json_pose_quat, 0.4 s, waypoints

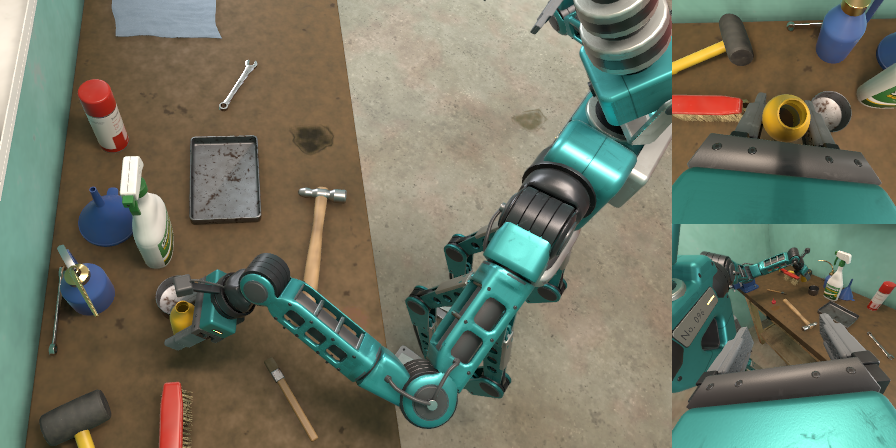R 286 -98 359, -3 95 -32, 98 8 16, 94. L 419 639 103, 46 51 -72, 59 -79 -18, 49. Camera 108 776 1052, 21 -42 -88, -80 -60 10
{"right": {"position": [0.286, -0.098, 0.359], "rotation": [0.382, -0.514, -0.629, -0.441], "gripper": 0.094}, "left": {"position": [0.419, 0.639, 0.103], "rotation": [0.193, -0.891, -0.262, -0.317], "gripper": 0.049}}

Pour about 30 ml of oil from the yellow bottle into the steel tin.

{"left": {"position": [0.443, 0.643, 0.107], "rotation": [0.222, -0.918, -0.117, -0.306], "gripper": 0.046}}
